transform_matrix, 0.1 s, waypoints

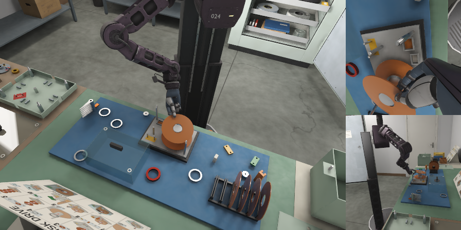R 347 -212 117, 99 10 -14, -13 -9 -99, 0, tips 12 35 104, 19 45 105, 4 43 105, -9 36 47, -19 35 43. Base. Camera 944 -337 799, -66 13 -74, 14 99 5
matrix: 0.110 -0.132 0.985 0.347 -0.991 -0.086 0.099 -0.212 0.071 -0.987 -0.141 0.117; gripper: 0.000; thumb: 0.012 0.035 0.104; index: 0.019 0.045 0.105; middle: 0.004 0.043 0.105; ring: -0.009 0.036 0.047; little: -0.019 0.035 0.043
base: 0.000 0.000 0.000

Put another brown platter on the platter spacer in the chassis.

matrix: 0.105 -0.059 0.993 0.344 -0.992 -0.075 0.100 -0.212 0.069 -0.995 -0.067 0.111; thumb: 0.011 0.059 0.092; index: 0.018 0.034 0.100; middle: 0.005 0.035 0.100; ring: -0.008 0.035 0.047; little: -0.018 0.034 0.043
